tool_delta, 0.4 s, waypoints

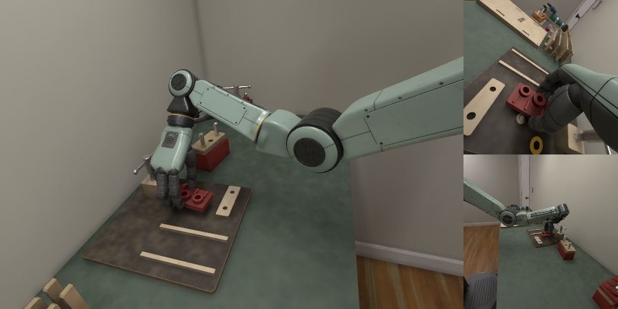R -160 425 500, -1 100 -2, -39 -2 -92, 52, tips 20 21 149, 31 91 150, 8 91 149, -13 49 74. Base. Camera 1302, -5 54 84, 100 9 0

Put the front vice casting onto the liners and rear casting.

R518430452500500531485t503539489i498479495m499481494r500501496 B500500500
